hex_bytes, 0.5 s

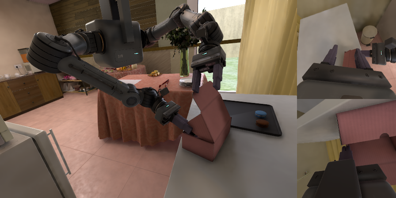R 114 288 406, 67 40 -62, 68 0 74, 1. L 163 137 401, -30 70 -65, -70 30 65, 55. Base. Camera 1184, -4 37 93, 99 11 0

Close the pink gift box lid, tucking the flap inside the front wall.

800800800800800800FEE6899F099F8008008006A8800800800
